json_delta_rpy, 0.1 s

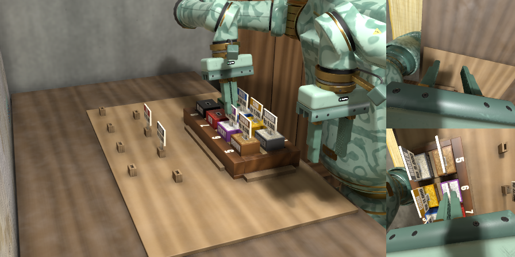R 421 -62 119, 0 26 -97, 100 -1 -1, 3. L 393 265 159, 0 1 -100, 100 -2 0, 45. Base. Camera 865 855 541, -32 -85 -42, -93 36 -1

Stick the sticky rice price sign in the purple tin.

{"right": {"position": {"x": -0.1, "y": -0.4, "z": -0.3}, "rotation": {"roll": -0.2, "pitch": -0.1, "yaw": 0.0}, "grip": 0.15}}
